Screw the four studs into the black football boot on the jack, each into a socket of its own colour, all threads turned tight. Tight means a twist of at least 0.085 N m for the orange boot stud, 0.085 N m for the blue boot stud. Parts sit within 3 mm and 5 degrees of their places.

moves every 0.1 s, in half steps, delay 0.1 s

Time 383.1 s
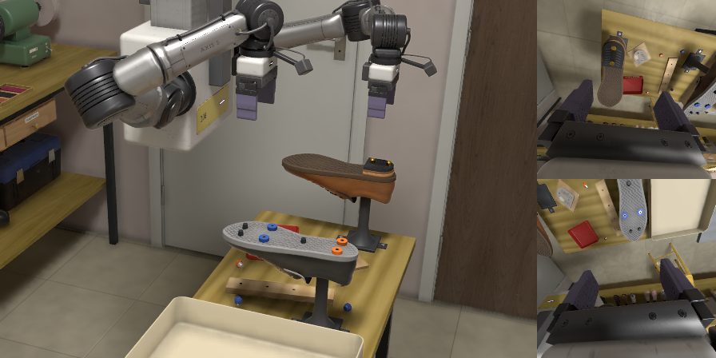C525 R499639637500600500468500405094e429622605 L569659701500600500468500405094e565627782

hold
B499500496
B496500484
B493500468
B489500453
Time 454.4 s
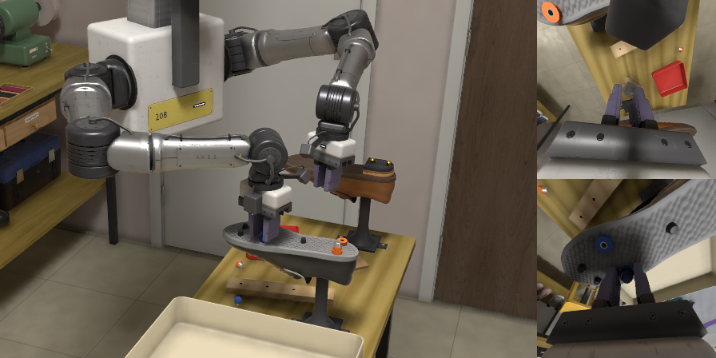C525 R504699620500600500589500454023e423652616 L537687654494600493428500570018e554626736

R500502500500390500500e498498501
R500500500500390500500
R500498500500388500500
R502498499500392500500
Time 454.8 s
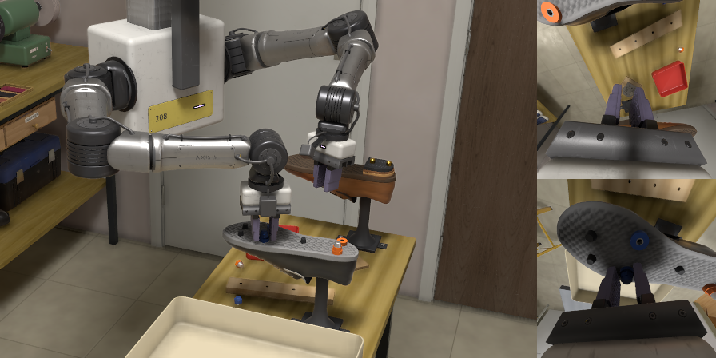C525 R504699621500600500594500534023e423652616 L537687654494600493428500570018e554626736

R500500500500412500500e500498500
R500500500500436500476
R500500500500464500500
R500502500500486500500
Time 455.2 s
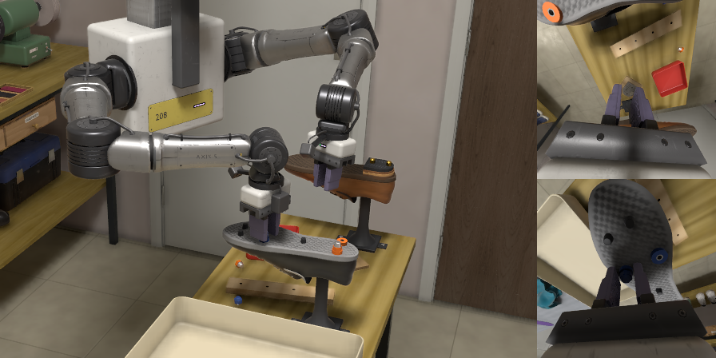C525 R504699620500600500559500581023e423652616 L537687654494600493428500570018e554626736

R500500500500496500500
hold
hold
hold
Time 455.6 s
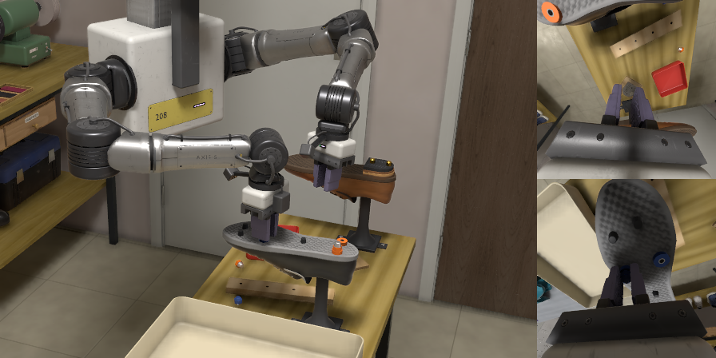C525 R504699620500600500556500583014e423652616 L537687654494600493428500570018e554626736

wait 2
R500500500500546500500
R500500500500592500500
R500500500500610500500e500498500
R500500500500610500500
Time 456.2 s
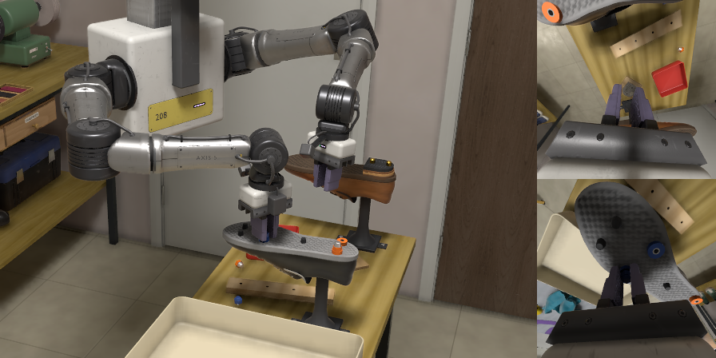C525 R504699620500600500586500551014e423653616 L537687654494600493428500570018e554626736

R500500500500610500500e500496500
R500500500500612500500
R500500500500612500500e498492501
R500500500500610500500
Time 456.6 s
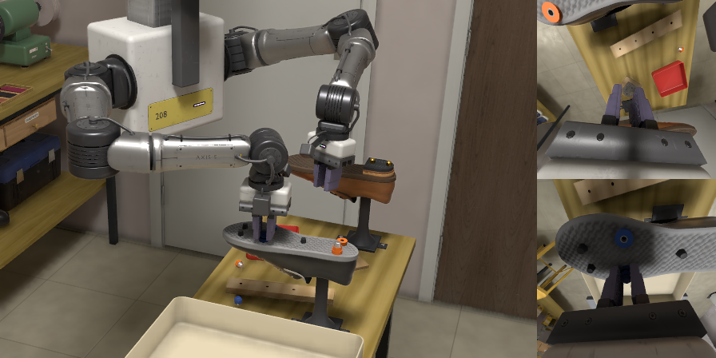C525 R504699620500600500592500460014e423652616 L537687654494600493428500570018e554626736

R500500500500610500500
R500500500500610500500
R500500500500612500500e500494500
R500500500500612500500
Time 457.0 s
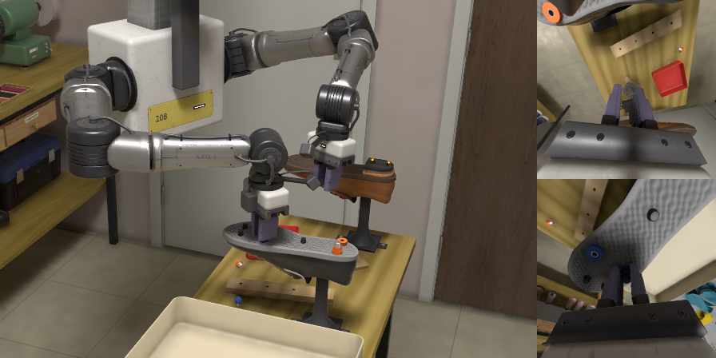C525 R504699620500600500532500405014e423651616 L537687654494600493428500570018e554626736

R500500500500610500500
R500500500500610500500
R498500501500612500500e500496500
R498500501500612500500
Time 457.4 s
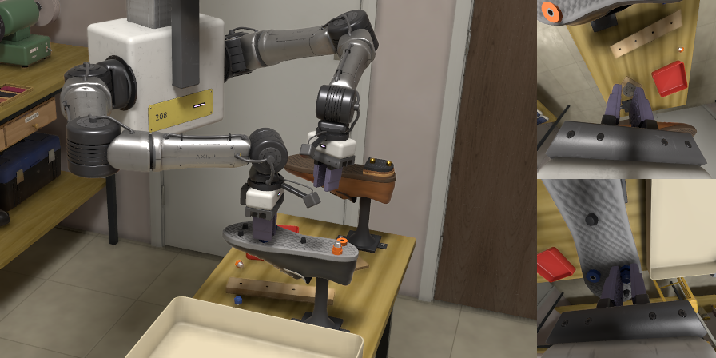C525 R504699620500600500452500412014e423651616 L537687654494600493428500570018e554626736

R500500500500610500500
R500500500500610500500e504494501
R500500500500612500500
R498500501500612500500
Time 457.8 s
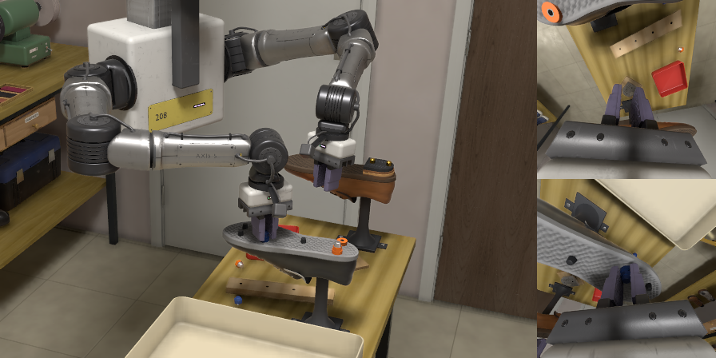C525 R504699620500600500403500477014e423650616 L537687654494600493428500570018e554626736

R498500501500610500500e500496500
R500500500500610500500
R500500500500610500500
R500500500500608500500e498492501
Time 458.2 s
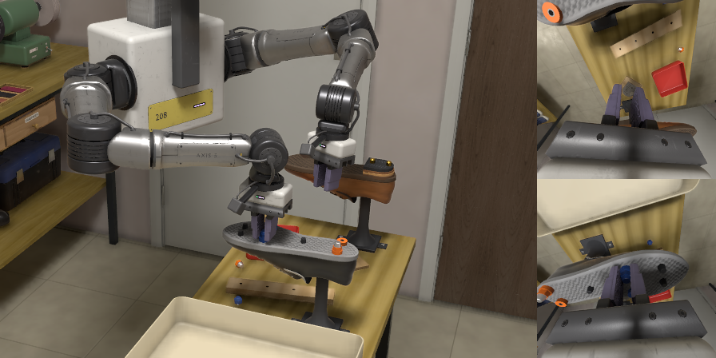C525 R504700620500600500417500556014e423650616 L537687654494600493428500570018e554626736

R500500500500590500500
R500500500500568500510
R500500500500538500509
hold
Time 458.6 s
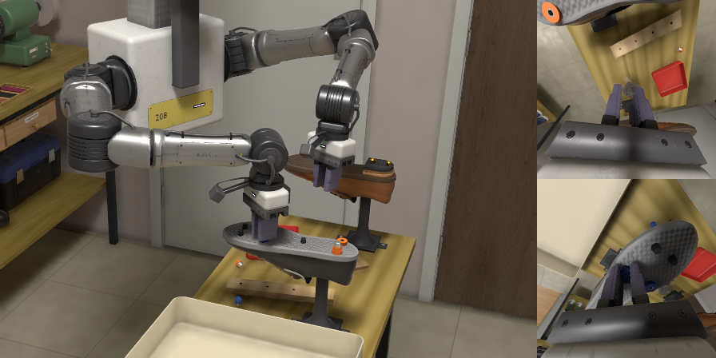C525 R504700620500600500455500589014e423649616 L537687654494600493428500570018e554626736

hold
hold
hold
R500498500500492500500
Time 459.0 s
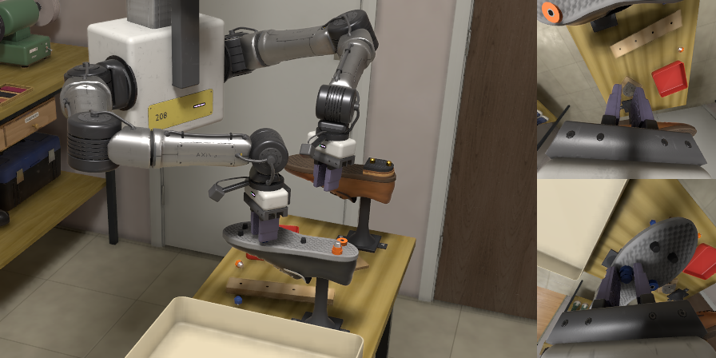C525 R504700620500600500456500590023e423649616 L537687654494600493428500570018e554626736

R500498500500454500500
R500500500500412500500
R498502501500394500500e500498500
R500500500500390500500
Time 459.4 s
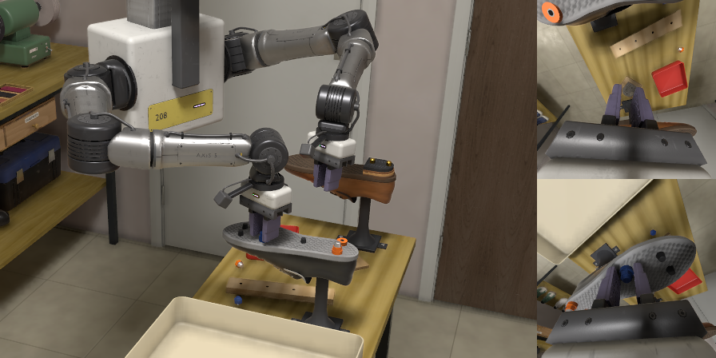C525 R504700620500600500416500554023e423650616 L537687654494600493428500570018e554626736

R500498500500390500500
R500500500500388500500
R500500500500388500500e500500500
R500500500500390500500
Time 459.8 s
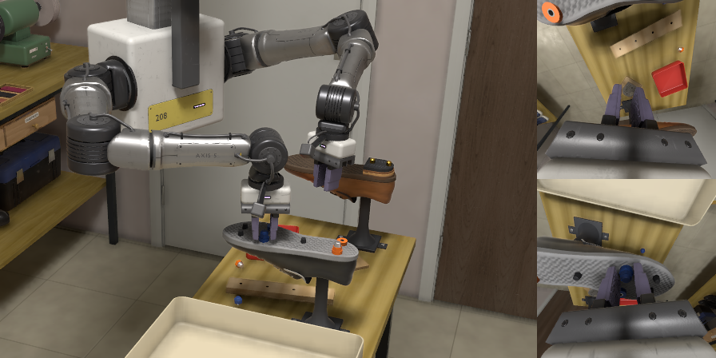C525 R504699620500600500403500474023e423650616 L537687654494600493428500570018e554626736

R500500500500390500500
R500500500500390500500
R500502500500390500500e500496500
R500502500500388500500
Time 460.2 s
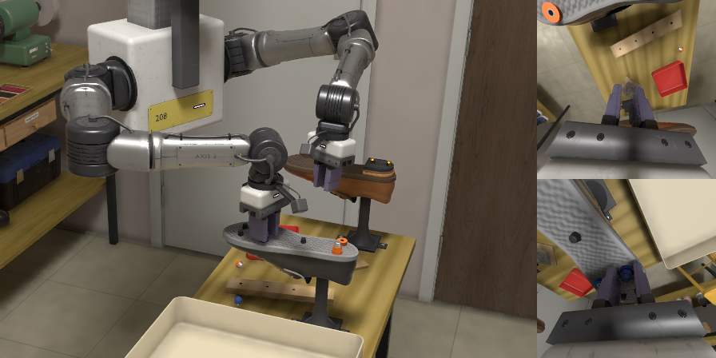C525 R504700620500600500454500411023e423651616 L537687654494600493428500570018e554626736

R500500500500388500500
R500500500500390500500
R500500500500390500500e500502500
R500500500500390500500
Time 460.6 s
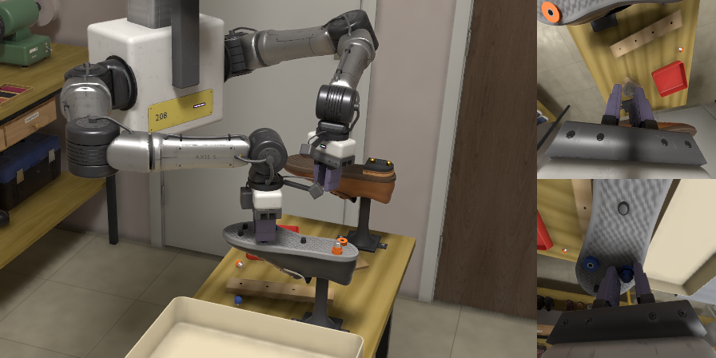C525 R504700620500600500535500406023e423652616 L537687654494600493428500570018e554626736

R500498500500390500500
R500498500500390500500e500500500
R500500500500388500500
R500502500500388500500
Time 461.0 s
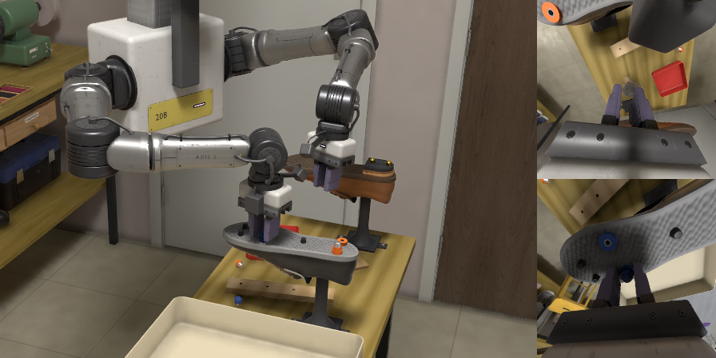C525 R504699620500600500593500463023e423652616 L537687654494600493428500570018e554626736

R500502500500390500500e500498500 Le500502500
R501500502500390500500
R500498500500390500500
R500500500500392500500
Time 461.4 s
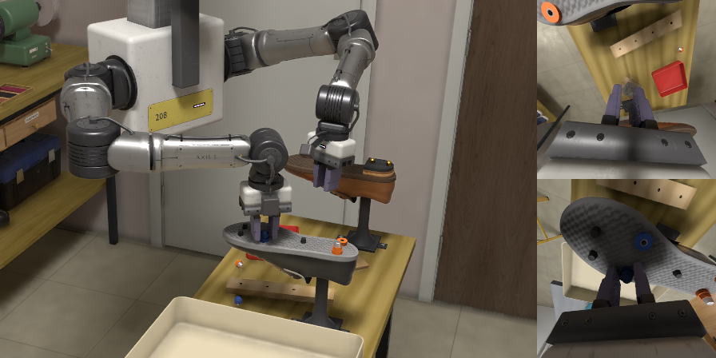C525 R504699620500600500590500544023e423653616 L537687654494600493428500570018e554626736

R500500500500412500500e500500500
R500500500499436498476
R500500500499462498500
R500502500500484500500
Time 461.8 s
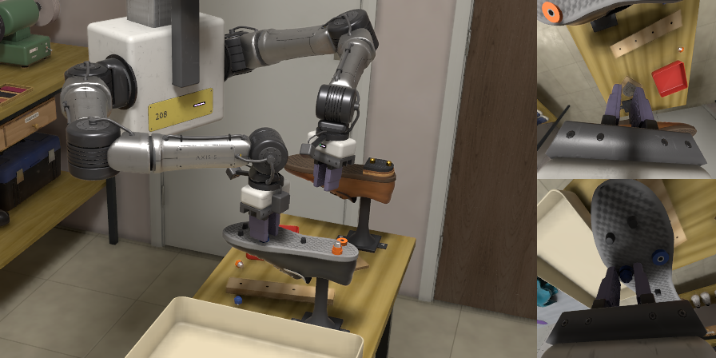C525 R504699620500600500559500581023e423653616 L537687654494600493428500570018e554626736

hold
hold
hold
hold
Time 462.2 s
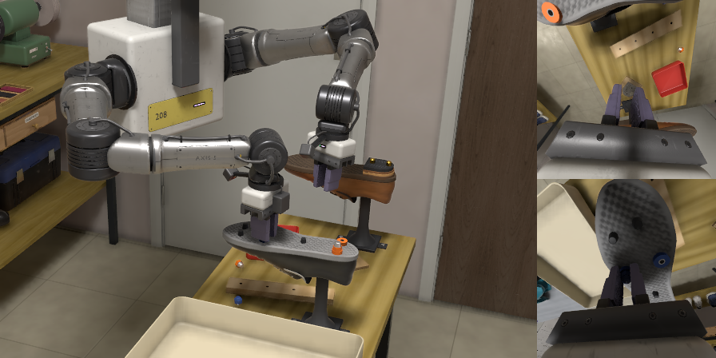C525 R504700620500600500556500583014e423653616 L537687654494600493428500570018e554626736

hold
R500498500500546500500
R500498500500594500500e500494500 Le498500501
R500498500500610500500
R500498500500610500500
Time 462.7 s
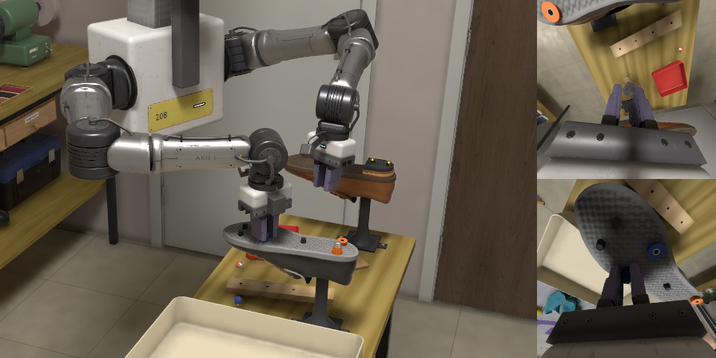C525 R504700621500600500591500541014e423653616 L537687654494600493428500570018e554626736

R500498500500610500500e500496500
R500498500500610500500
R500498500500610500500
R500498500500612500500e498492501
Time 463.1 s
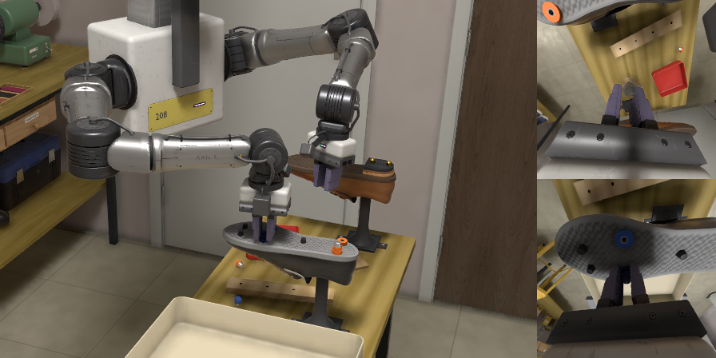C525 R505700621500600500596500471014e423652616 L537687654494600493428500570018e554625736

R500498500500612500500
R498498501500610500500
R498498501500610500500
R498498501500612500500e500494500
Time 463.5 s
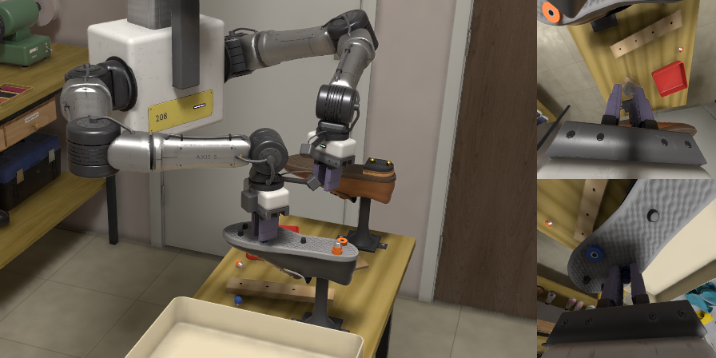C525 R505700620500600500533500405014e423652616 L537687654494600493428500570018e554626736

R498498501500612500500
R498498501500610500500
R498498501500610500500e500496500
R498498501500610500500
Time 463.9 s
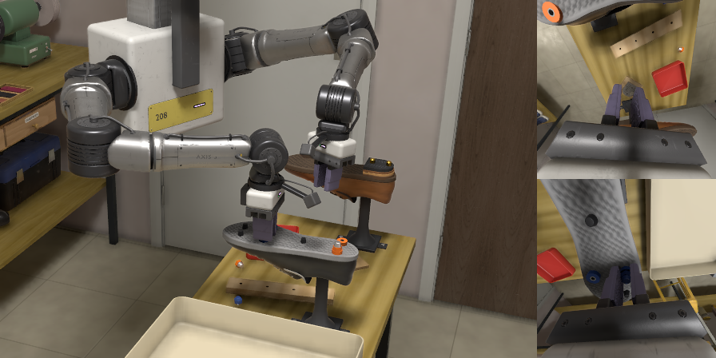C525 R505700620500600499452499412014e423651616 L537687654494600493428500570018e554626736

R498498501500612500500
R499498502500612500500e498492501
R499498502500610500500
R499498502500610500500
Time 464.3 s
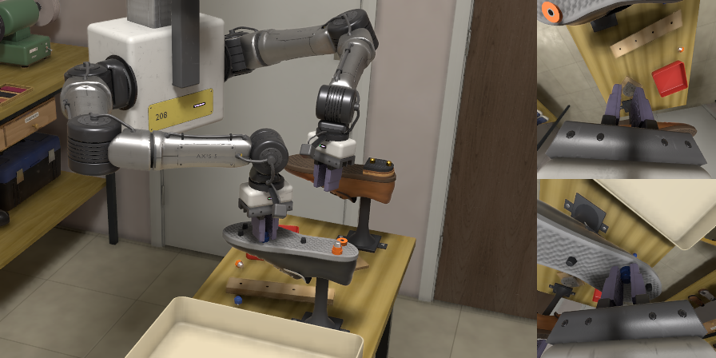C525 R504700620499600500403499477014e423650616 L537687654494600493428500570018e554626736

R499498502500612500500
R499498502500610500500e498490501
R499498502500610500500
R501498502500608500500
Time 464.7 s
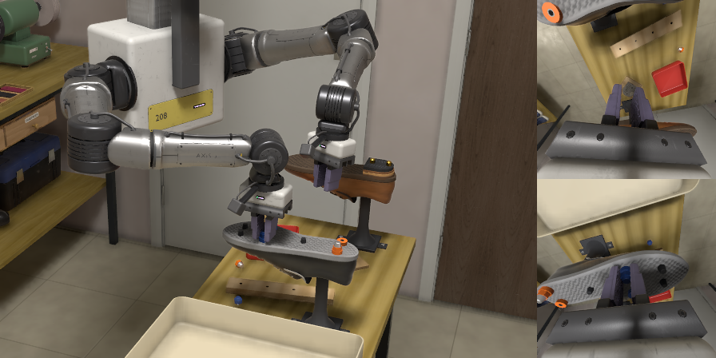C525 R504700620499600500417499556014e423650616 L537687654494600493428500570018e554626736

R501498502500590500500
R501498502500566500510
R501498502500538500509
hold
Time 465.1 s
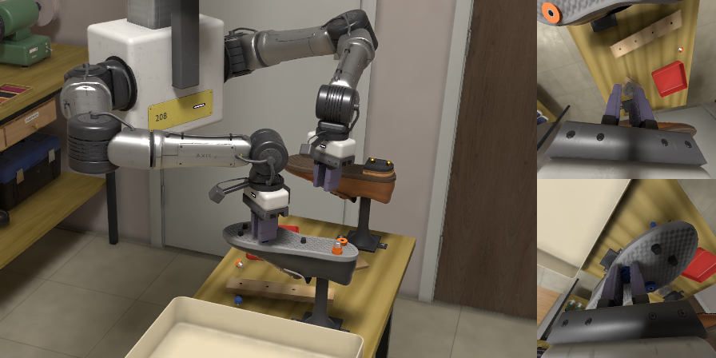C525 R504700620499600500456500590014e423650616 L537687654494600493428500570018e554626736

hold
hold
hold
R499500498500492500500
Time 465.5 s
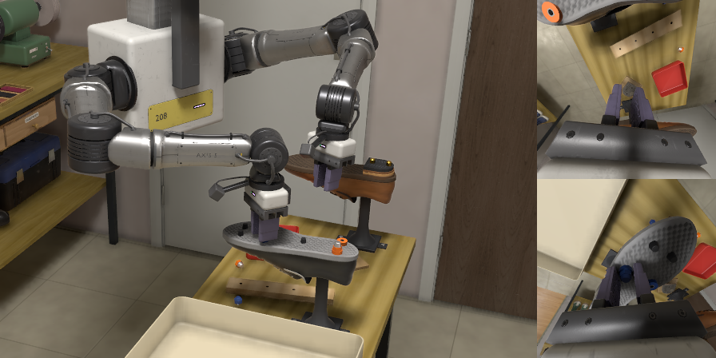C525 R504699621499600500457500590023e423650616 L537687654494600493428500570018e554626736

R499500498500454500500e500498500
R500500500500412500500
R500500500500392500500e500502500
R500502500500390500500
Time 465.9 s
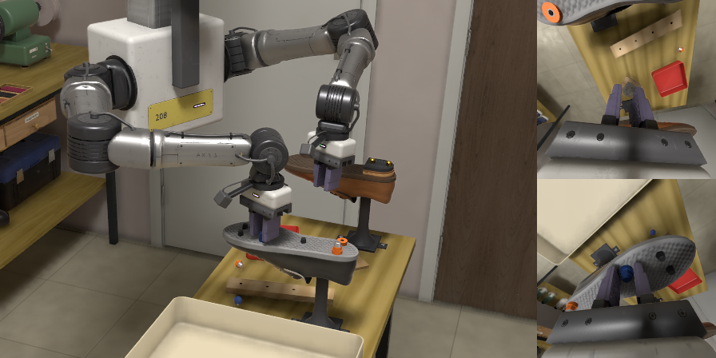C525 R504699620499600500416500554023e423650616 L537687654494600493428500570018e554626736

R500500500500390500500e500502500
R500500500500390500500
R500500500500388500500e500498500
R500500500500388500500
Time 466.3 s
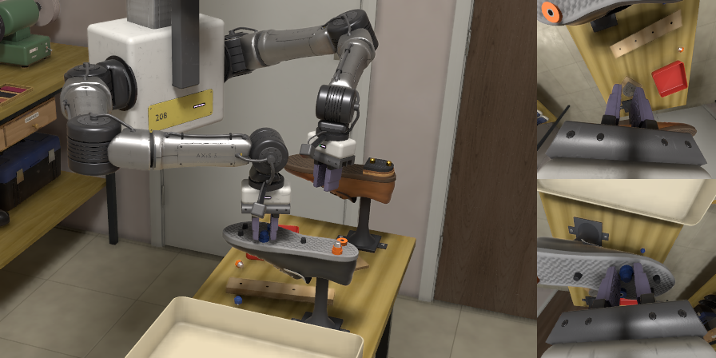C525 R504700620500600500403500474023e423650616 L537687654494600493428500570018e554626736

R500500500500390500500
R500500500500390500500
R500500500500390500500e500498500
R500500500500388500500
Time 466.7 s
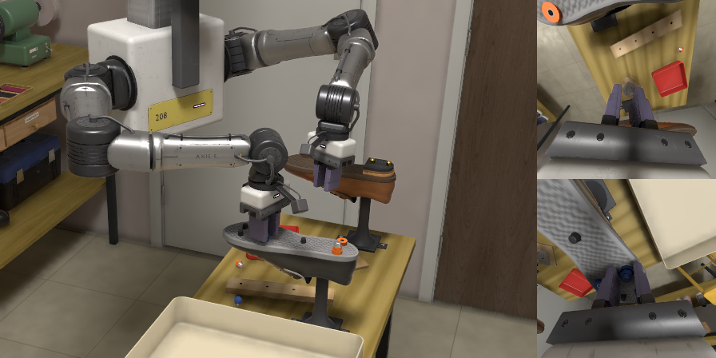C525 R504700621500600500454500411023e423651616 L537687654494600493428500570018e554626736

R500498500500388500500
R500500500500390500500
R500500500500390500500e500500500
R500500500500390500500
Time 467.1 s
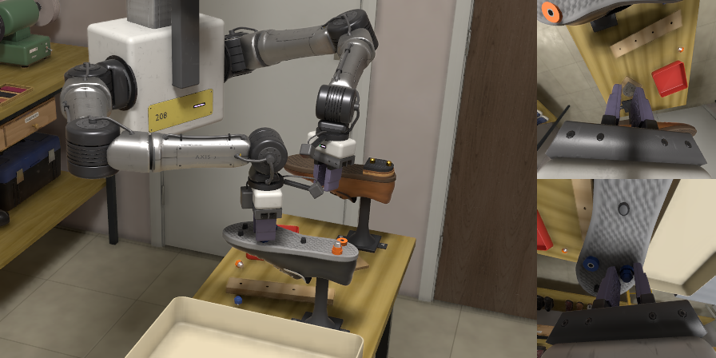C525 R504699620500600500535500406023e423652616 L537687654494600493428500570018e554626736

R500500500500390500500
R500500500500388500500e500500500
R500500500500388500500
R500500500500390500500
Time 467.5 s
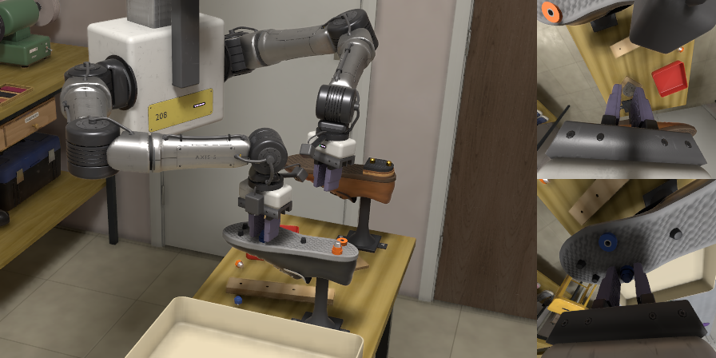C525 R504699620500600500589500454023e423652615 L537687654494600493428500570018e554626736

R500502500500390500500e500500500 Le500502500
R500500500500388500500
R500498500500388500500
R500500500500394500500e500502500
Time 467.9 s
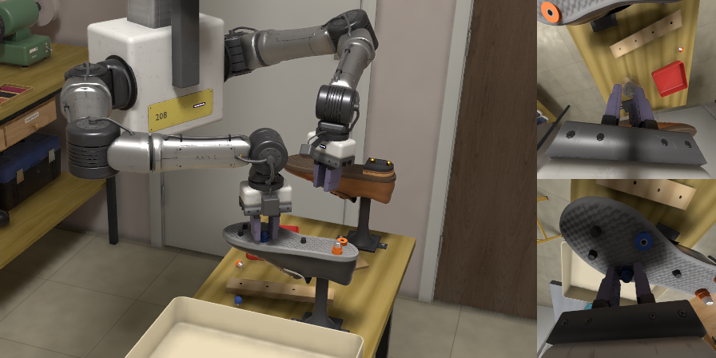C525 R504699620500600501590500544023e423653616 L537687654494600493428500570018e554626736

R500500500500412500500
R500500500500436500476
R500500500500464500500
R500500500499486498500
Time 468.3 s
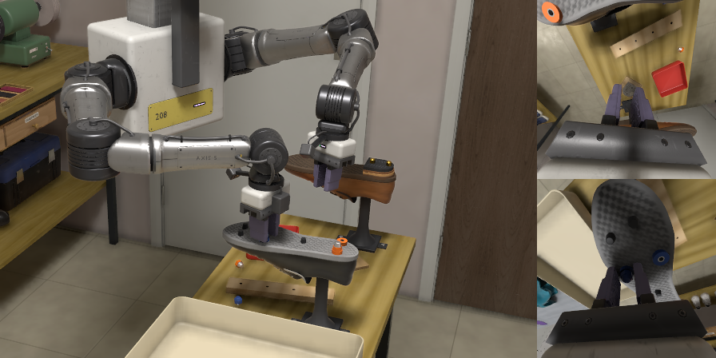C525 R504699620499600500558500582021e423653616 L537687654494600493428500570018e554626736

R500500500499496498500
hold
hold
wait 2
R500500500500544500500e502492499 Le498500501
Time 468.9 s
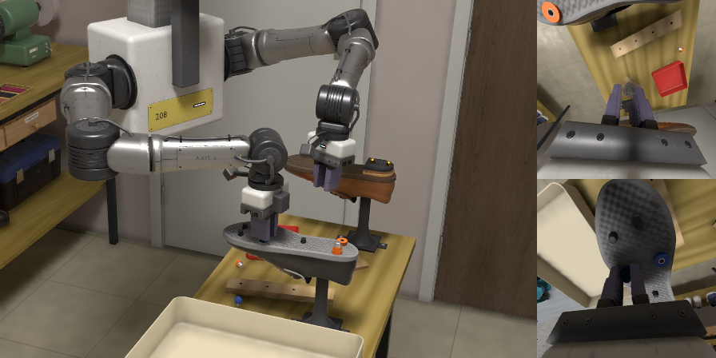C525 R504699620500600500556500583014e423653615 L537687654494600493428500570018e554626736

R500500500500588500500
R500500500500604500500
R500500500501604502500
R500500500501604502500e498492501
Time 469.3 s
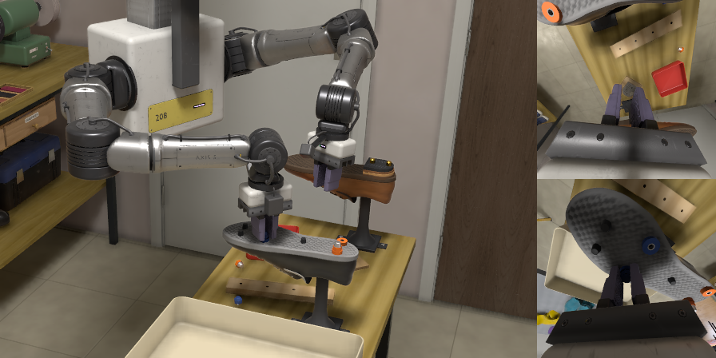C525 R504699620500600500597500526014e423653616 L537687654494600493428500570018e554626736

R500500500500604500500
R500500500500604500500
R500500500500604500500
R500500500500606500500e500498500
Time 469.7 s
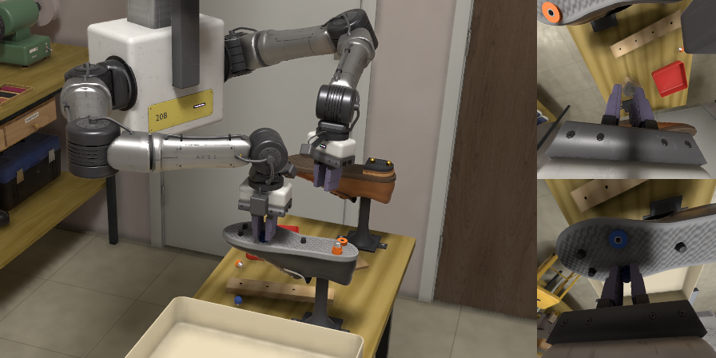C525 R505699620500600500587500450014e423652616 L537687654494600493428500570018e554626736

R500500500500606500500 Le504506501
R500500500500604500500
R498500501500604500500
R498500501500604500500e500496500
